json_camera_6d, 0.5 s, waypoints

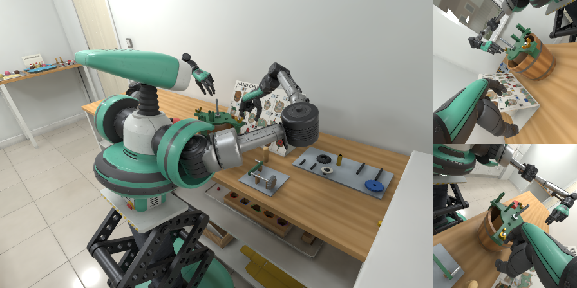R 144 -114 1028, 5 85 52, -90 -19 40, 24, tips 15 20 124, 14 76 125, 7 43 74, -10 40 66, -22 39 60. L -45 -288 1345, 45 78 44, -48 -20 85, 76, tips 16 -1 124, 24 -93 126, 6 -92 125, -10 -40 66, -21 -39 60. Base. Camera 669, -9 -85 -52
{"right": {"position": [0.144, -0.114, 1.028], "rotation": [-0.437, 0.486, -0.757, -0.898, -0.188, 0.397], "gripper": 0.024, "thumb": [0.015, 0.020, 0.124], "index": [0.014, 0.076, 0.125], "middle": [0.007, 0.043, 0.074], "ring": [-0.010, 0.040, 0.066], "little": [-0.022, 0.039, 0.060]}, "left": {"position": [-0.045, -0.288, 1.345], "rotation": [-0.750, 0.597, -0.284, -0.484, -0.202, 0.852], "gripper": 0.076, "thumb": [0.016, -0.001, 0.124], "index": [0.024, -0.093, 0.126], "middle": [0.006, -0.092, 0.125], "ring": [-0.010, -0.040, 0.066], "little": [-0.021, -0.039, 0.060]}, "base": [0.000, 0.000, 0.000]}

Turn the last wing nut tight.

{"right": {"position": [0.142, -0.109, 1.021], "rotation": [-0.406, 0.490, -0.771, -0.912, -0.170, 0.372], "gripper": 0.023, "thumb": [0.015, 0.020, 0.124], "index": [0.015, 0.072, 0.125], "middle": [0.007, 0.043, 0.074], "ring": [-0.010, 0.040, 0.066], "little": [-0.022, 0.039, 0.059]}, "left": {"position": [-0.045, -0.288, 1.344], "rotation": [-0.750, 0.597, -0.284, -0.484, -0.202, 0.852], "gripper": 0.076, "thumb": [0.016, -0.001, 0.125], "index": [0.024, -0.093, 0.126], "middle": [0.006, -0.093, 0.125], "ring": [-0.010, -0.040, 0.066], "little": [-0.022, -0.040, 0.059]}, "base": [0.000, 0.000, 0.000]}
